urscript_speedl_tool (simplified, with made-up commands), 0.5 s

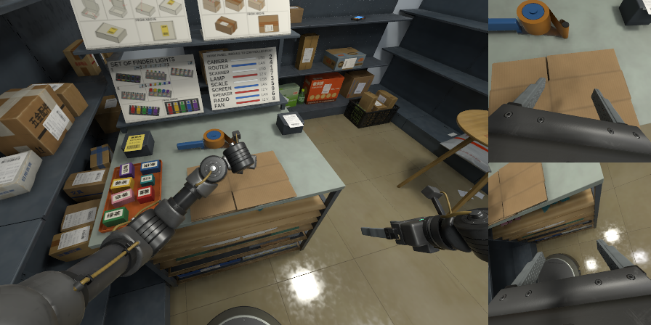R 382 517 233, -27 85 45, 95 17 25, 100. L -14 564 523, 0 78 63, 99 7 -9, 89. Base. Head 0 47. Camera 696, 0 73 68, 100 0 0

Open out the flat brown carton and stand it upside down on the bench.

right: speedl(in_tool([0.050, -0.162, 0.188, 0.18, 0.22, -0.83]), a=5)
right: rq_move(30)
left: speedl(in_tool([-0.030, 0.039, 0.077, -0.60, 0.54, 0.62]), a=5)
left: rq_move(79)
set_base([0.000, 0.000, -0.002])
set_head([0.00, 0.00])
